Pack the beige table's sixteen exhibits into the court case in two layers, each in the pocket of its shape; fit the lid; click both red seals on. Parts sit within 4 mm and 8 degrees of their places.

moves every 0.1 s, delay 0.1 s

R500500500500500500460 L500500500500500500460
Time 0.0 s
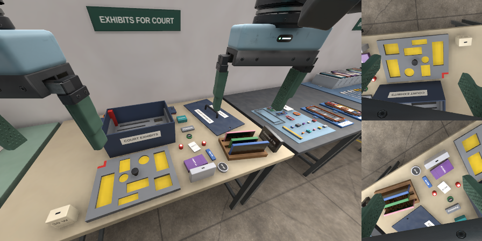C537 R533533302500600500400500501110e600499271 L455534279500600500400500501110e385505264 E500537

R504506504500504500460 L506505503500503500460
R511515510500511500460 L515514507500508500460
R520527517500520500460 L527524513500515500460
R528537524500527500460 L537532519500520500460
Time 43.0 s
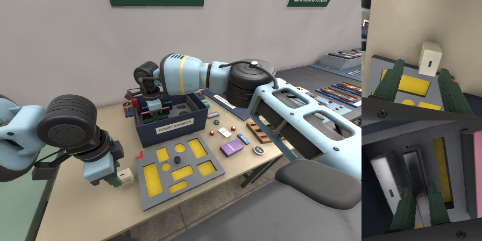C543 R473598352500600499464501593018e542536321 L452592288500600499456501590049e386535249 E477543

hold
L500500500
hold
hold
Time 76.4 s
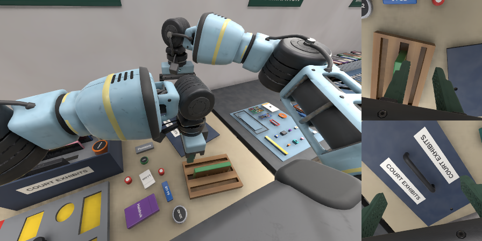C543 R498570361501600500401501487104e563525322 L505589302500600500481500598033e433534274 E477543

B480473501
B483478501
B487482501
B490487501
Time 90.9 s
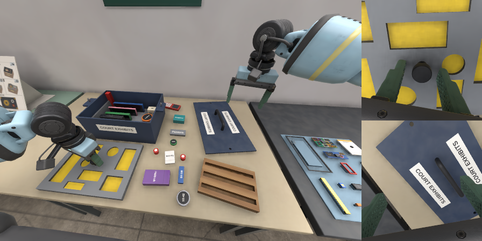C543 R562570345501600500407501536104e600525280 L418608305500600499407500536044e360546257 E506543

hold
hold
hold
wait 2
L500491500
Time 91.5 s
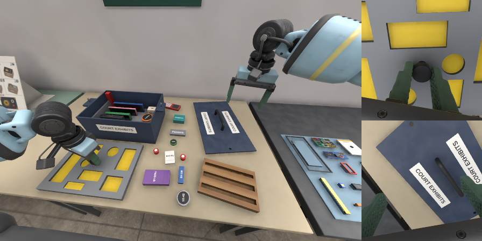C543 R562570345501600500407501536104e600525280 L418608305500600499407500536025e360546257 E506543

L500480500
L500466502
L501454502
L502443503
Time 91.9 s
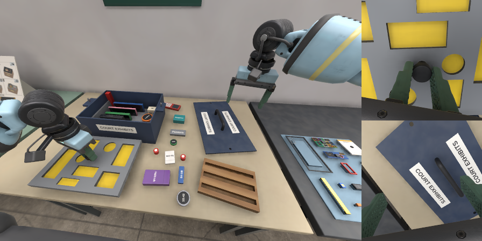C543 R562570345501600500407501536104e600525280 L418597306500600499407500536025e360544257 E506543

L502439504
Re500500499 L502446506e506482510
L503457509
L506470519
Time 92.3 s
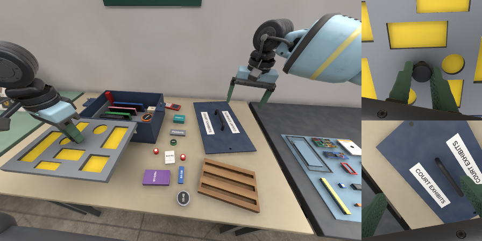C543 R562569345501600500407501536104e600525280 L419573308500600499407500536025e362537260 E506543

L509480531
L513487545
L516490556
L517493560501500500500e536490539
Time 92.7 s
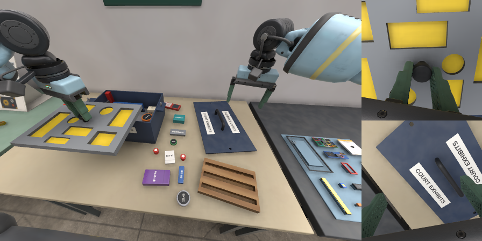C543 R562569345501600500407501536104e600525280 L423565324500600498407501536025e369532271 E506543

L518495561e539488535
L518498560
L516503556
L513508543
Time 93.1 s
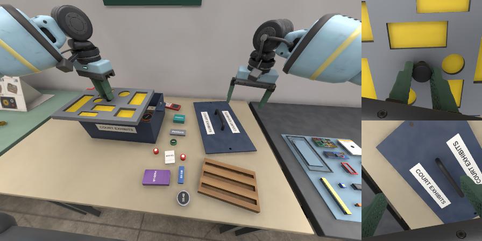C543 R562569345501600500407501536104e600525280 L431564350500600498407501537025e387528288 E506543

L509514530
L504515518
L502512510
L501507504501500500500
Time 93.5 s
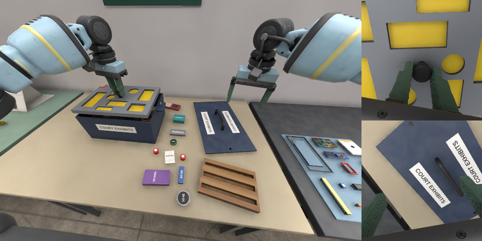C543 R562569345501600500407501536104e600525280 L434569362500600499407500536025e399530295 E506543

hold
hold
hold
L499500501502500502500
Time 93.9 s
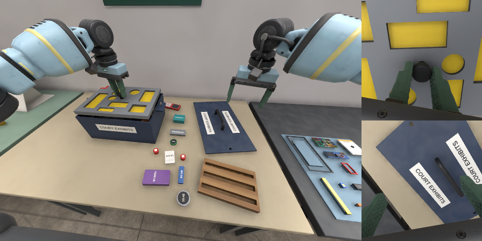C543 R562569345501600500407501536104e600525280 L434571362500600500407500537025e400531296 E506543

L499501502503501503500
L500503501
L500505500
L501504497
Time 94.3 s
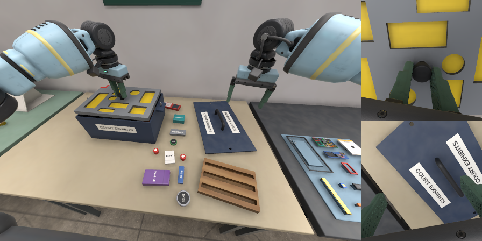C543 R562569345501600500407501536104e600525280 L434572363497600502407497537025e399531296 E506543

L503501496
L502504497498500499500
L500508499497500498500e502502502
L500507500497500498500e502502501
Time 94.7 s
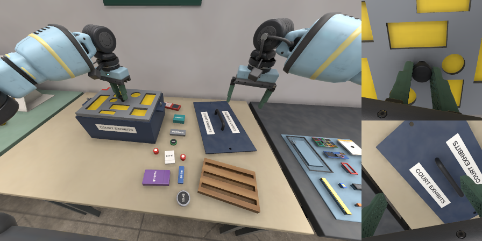C543 R562569345501600500407501536104e600525280 L435574362499600501407498537025e399533296 E506543

Le501499500
hold
hold
L499493499502500499500
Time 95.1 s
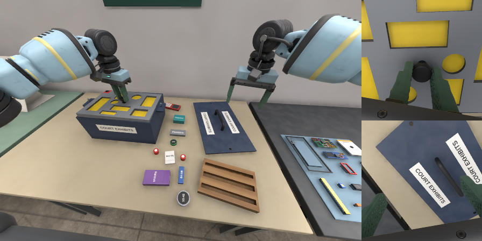C543 R562570345501600500407501536104e600525280 L435577363500600500407500537025e399533296 E506543

L499487499505500497500
L499487499505500498500
hold
L500499501500500500500
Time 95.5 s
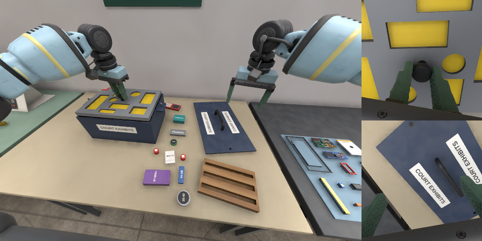C543 R562570345501600500407501536104e600525280 L435573363502600505407500537025e396532295 E506543

hold
hold
L500496500502500501500
L499494500504500502500
